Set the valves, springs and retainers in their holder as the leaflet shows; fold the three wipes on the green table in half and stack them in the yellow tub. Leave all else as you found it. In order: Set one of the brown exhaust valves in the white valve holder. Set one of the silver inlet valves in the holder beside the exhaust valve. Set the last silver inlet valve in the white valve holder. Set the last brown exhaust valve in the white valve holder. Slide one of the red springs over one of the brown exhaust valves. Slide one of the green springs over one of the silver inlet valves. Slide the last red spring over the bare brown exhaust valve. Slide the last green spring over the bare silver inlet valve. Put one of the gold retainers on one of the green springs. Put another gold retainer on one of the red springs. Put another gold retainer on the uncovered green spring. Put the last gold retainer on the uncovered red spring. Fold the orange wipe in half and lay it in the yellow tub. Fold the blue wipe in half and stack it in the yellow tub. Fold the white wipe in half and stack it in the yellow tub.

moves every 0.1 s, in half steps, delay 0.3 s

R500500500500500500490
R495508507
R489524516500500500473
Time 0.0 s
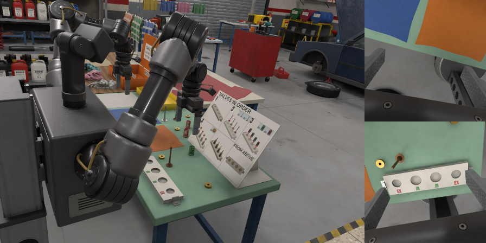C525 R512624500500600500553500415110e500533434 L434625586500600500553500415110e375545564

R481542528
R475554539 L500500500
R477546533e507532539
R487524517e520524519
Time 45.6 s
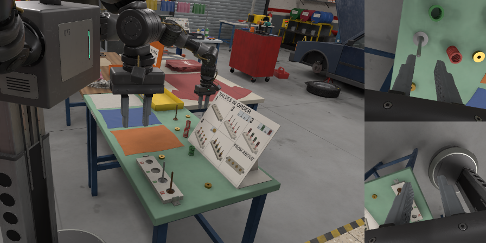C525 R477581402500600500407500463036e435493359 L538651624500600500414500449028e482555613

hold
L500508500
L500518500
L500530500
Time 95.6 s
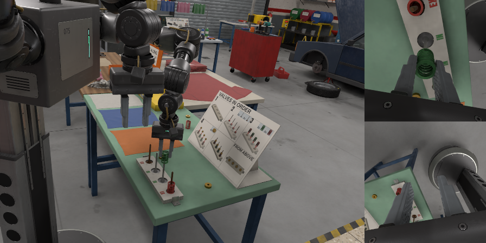C525 R477581402500600500407500463036e436493359 L494649484500600500400500498025e504553537

L500510500
L500510500
L500512500
L500512500
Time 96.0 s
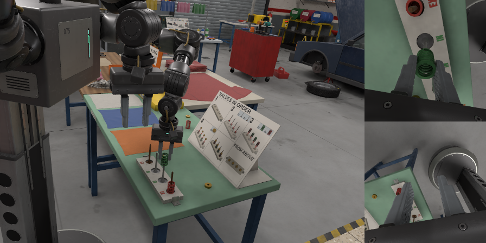C525 R477581402500600500407500463036e436493359 L494652484500600500400500498025e504555537

L500512500
L500512500
L498512502
L498510500
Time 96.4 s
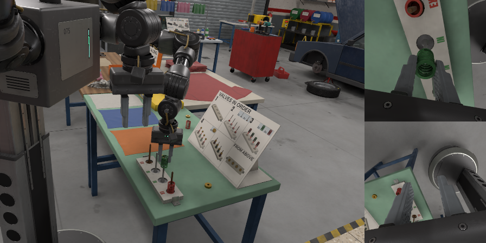C525 R477581402500600500407500463036e436493359 L494654484500600500400500498025e504556537

L500510500
L500512500
L500512500
L500512500
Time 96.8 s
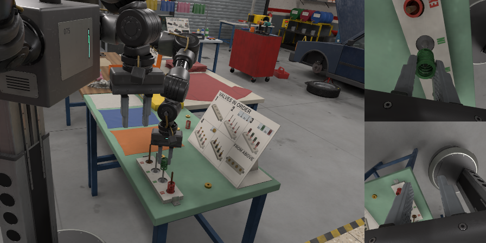C525 R477581402500600500407500463036e436493359 L494657484500600500400500498025e503558537

L500510500
L500510500
L500510500
L500512500
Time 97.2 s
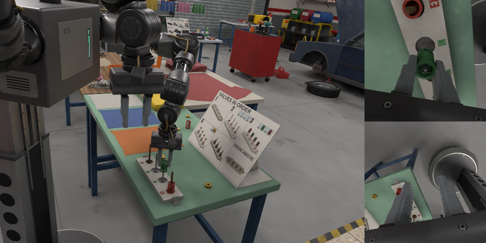C525 R477581402500600500407500463036e436493359 L494660484500600500400500498025e503560536

L498512500
L498512502
L500512502
L502512500e499502494
